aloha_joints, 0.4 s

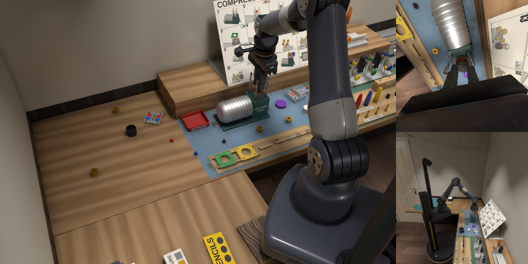R joints 49 42 83 0 54 -100, 375 -365 134, 1 0 -100, 77 -63 1, 23. Torso joints 580. Base. Camera 79 685 964, 32 -63 -71, -89 -46 1
[0.861, 0.735, 1.448, 0.003, 0.950, -1.748, 0.20, 0.580, 0.000, 0.000, 0.000]

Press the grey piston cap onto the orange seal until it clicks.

[0.857, 0.734, 1.452, 0.003, 0.948, -1.744, 0.00, 0.580, 0.000, 0.000, 0.000]
